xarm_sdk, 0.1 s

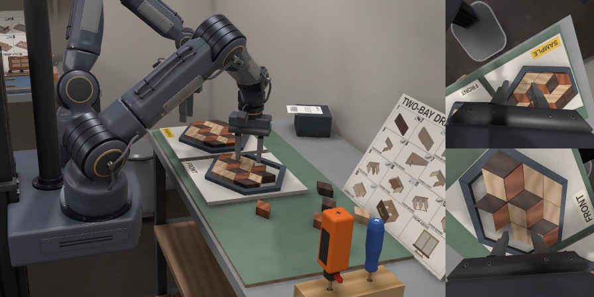R 499 42 59, 0 0 -100, -86 51 0, 46. L 383 268 114, -1 0 -100, 56 83 0, 46. Base. Camera -65 -1374 707, 30 87 -38, 95 -32 3
right.set_servo_cartesian([499.2, 42.4, 59.4, 179.8, -0.1, -120.6])
right.set_gripper_position(358)
left.set_servo_cartesian([382.8, 267.7, 113.6, -179.8, -0.2, 146.1])
left.set_gripper_position(358)
base.move(0.0, 0.0, 0.0)

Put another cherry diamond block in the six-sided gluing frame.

right.set_servo_cartesian([496.4, 30.6, 70.6, 179.7, -0.1, -120.1])
left.set_servo_cartesian([382.9, 267.9, 113.5, -179.8, -0.2, 146.1])
base.move(-0.1, 0.0, 0.0)
